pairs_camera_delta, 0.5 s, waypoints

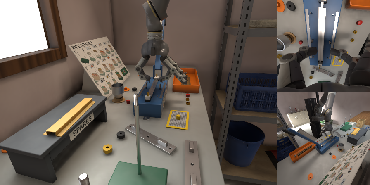R 72 -54 752, 4 91 40, 97 6 -22, 38, tips 0 -32 158, 30 125 157, 0 29 160, -30 124 157. Base. Camera 356, -4 -92 -39

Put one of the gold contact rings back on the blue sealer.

position x=+124 y=+0 z=+7 rotation rx=+6.8 ry=-7.1 rz=-6.9 grip=-1 thumb thumb_x=+0 thumb_y=+1 thumb_z=+0 index index_x=+0 index_y=+0 index_z=+1 middle middle_x=+0 middle_y=+0 middle_z=+0 ring ring_x=+0 ring_y=+0 ring_z=+0 | base forward=+0 left=+0 turn_left=+0.0
